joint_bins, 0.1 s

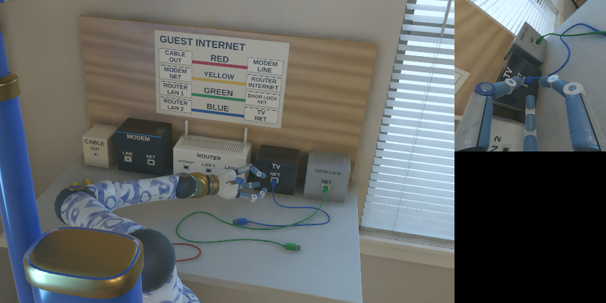R joints -54 100 -78 96 9 13 -91, 667 -161 66, 53 -83 -17, -19 8 -98, 34, tips 0 -25 147, 22 12 147, -22 13 146. Torso joints 505. Base. Camera -609 -237 848, 87 12 -47, 16 -99 4

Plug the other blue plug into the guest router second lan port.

130 98 138 153 116 92 116 60 128 128 128 128 128 128 128 128 128 128 128 128 128
